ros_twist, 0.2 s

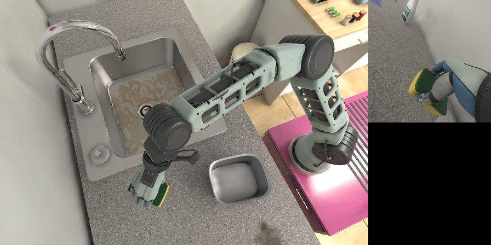R 962 -132 122, 7 4 -100, 73 68 7, 51, tips 14 9 105, 17 72 105, 4 72 105, -11 69 103, -23 70 92. Camera 908 -58 709, -15 -36 -92, -93 37 0

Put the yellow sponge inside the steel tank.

twist: {linear: {x: -0.279, y: 0.063, z: 0.044}, angular: {x: -0.08, y: 0.06, z: 0.69}}
gripper: {position: 0.036}
thumb: {thumb_x: 0.000, thumb_y: 0.000, thumb_z: 0.000}
index: {index_x: 0.000, index_y: 0.000, index_z: 0.000}
middle: {middle_x: 0.000, middle_y: 0.000, middle_z: 0.000}
ring: {ring_x: 0.000, ring_y: 0.000, ring_z: 0.000}
little: {little_x: 0.000, little_y: 0.000, little_z: 0.000}
